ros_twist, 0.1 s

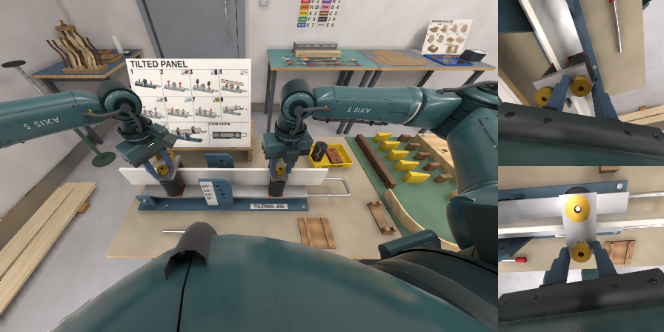R 378 -186 180, 0 1 -100, -10 -100 -1, 37. L 467 142 179, 0 0 -100, -67 74 0, 37. Base. Head -15 49. Camera 105 -20 546, 64 -17 -75, -26 -97 0

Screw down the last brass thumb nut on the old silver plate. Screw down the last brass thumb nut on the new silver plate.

right_twist: {linear: {x: 0.000, y: 0.000, z: 0.000}, angular: {x: -0.01, y: -0.04, z: 2.22}}
right_gripper: {position: 0.037}
left_twist: {linear: {x: -0.001, y: -0.005, z: -0.001}, angular: {x: 0.00, y: -0.01, z: 2.26}}
left_gripper: {position: 0.037}
cmd_vel: {linear: {x: 0.000, y: 0.000}, angular: {z: 0.00}}
head: {pan: 0.00, tilt: 0.00}
